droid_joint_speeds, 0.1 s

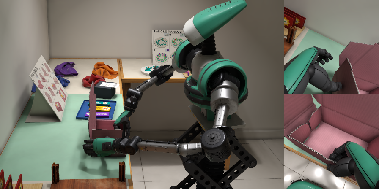R joints 37 51 -58 122 43 -63 73, 395 -57 826, -25 44 -86, 96 2 -27, 0, tips 15 42 124, 22 55 125, 4 55 124, -13 53 121, -27 53 109. L joints 36 57 -55 102 70 -7 64, 547 115 906, 18 -91 -38, -98 -19 -1, 69, tips 15 -6 125, 21 -90 126, 4 -90 125, -13 -91 122, -27 -92 108. Torso joints 267. Base. Camera 627 1631 1688, -17 -92 -35, -99 17 3

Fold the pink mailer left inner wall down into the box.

[0.00, 0.00, 0.00, 0.01, 0.00, -0.01, 0.02, 1.00, 0.000, 0.000, 0.000, 0.000, 0.000, 0.000, 0.000, 0.000, 0.000, 0.000, 0.000, 0.000, 0.000, 0.000, 0.000, -0.87, -0.47, 1.04, 0.56, -1.94, -1.03, 1.31, 0.26, 0.000, 0.000, 0.000, 0.000, 0.000, 0.000, 0.000, 0.000, 0.000, 0.000, 0.000, 0.000, 0.000, 0.000, 0.000, 0.000, 0.000, 0.000, 0.00]
